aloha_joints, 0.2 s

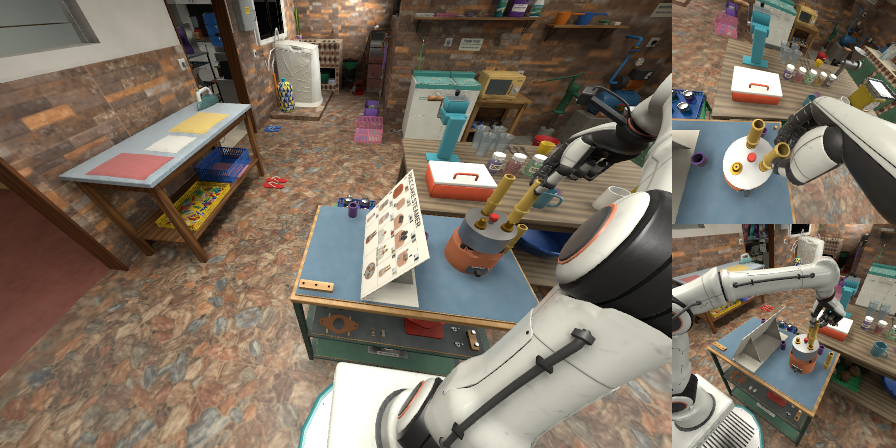R joints 39 13 74 -6 76 -30, 593 -324 377, 0 23 -97, 86 -49 -12, 22, tips 21 44 177, 34 88 179, 9 88 177, -14 61 80, -31 59 72. Torso joints 420. Base. Camera 22 165 730, 70 9 -71, 13 -99 0
[0.687, 0.228, 1.299, -0.102, 1.324, -0.519, 0.16, 0.021, 0.044, 0.177, 0.034, 0.088, 0.179, 0.009, 0.088, 0.177, -0.014, 0.061, 0.080, -0.031, 0.059, 0.072, 0.420, 0.000, 0.000, 0.000]

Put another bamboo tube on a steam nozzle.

[0.687, 0.202, 1.347, -0.083, 1.270, -0.512, 0.05, 0.024, 0.059, 0.172, 0.032, 0.077, 0.176, 0.009, 0.082, 0.175, -0.014, 0.061, 0.079, -0.031, 0.059, 0.072, 0.420, 0.000, 0.000, 0.000]
